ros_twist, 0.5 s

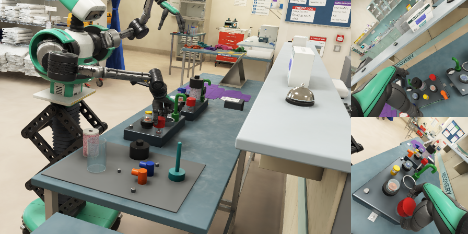R 508 -187 107, 0 0 -100, 12 99 0, 59, tips 15 10 124, 23 83 126, 6 84 125, -10 40 66, -21 39 60. L 426 252 447, 0 1 -100, -100 0 0, 96, tips 15 12 123, 21 -106 124, 4 -106 125, -13 -107 122, -28 -104 102. Base. Camera 819 -1459 575, -18 93 -33, 97 21 8

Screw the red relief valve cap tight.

right_twist: {linear: {x: 0.002, y: 0.000, z: 0.000}, angular: {x: -0.01, y: 0.00, z: 1.91}}
right_gripper: {position: 0.047}
right_thumb: {thumb_x: 0.003, thumb_y: 0.009, thumb_z: 0.000}
right_index: {index_x: 0.000, index_y: -0.003, index_z: 0.000}
right_middle: {middle_x: 0.000, middle_y: -0.004, middle_z: 0.000}
right_ring: {ring_x: 0.000, ring_y: 0.000, ring_z: 0.000}
right_little: {little_x: 0.000, little_y: 0.000, little_z: 0.000}
left_twist: {linear: {x: 0.000, y: 0.000, z: 0.000}, angular: {x: 0.00, y: 0.00, z: 0.00}}
left_gripper: {position: 0.096}
left_thumb: {thumb_x: 0.000, thumb_y: 0.000, thumb_z: 0.000}
left_index: {index_x: 0.000, index_y: 0.000, index_z: 0.000}
left_middle: {middle_x: 0.000, middle_y: 0.000, middle_z: 0.000}
left_ring: {ring_x: 0.000, ring_y: 0.000, ring_z: 0.000}
left_little: {little_x: 0.000, little_y: 0.000, little_z: 0.000}
cmd_vel: {linear: {x: 0.000, y: 0.000}, angular: {z: 0.000}}
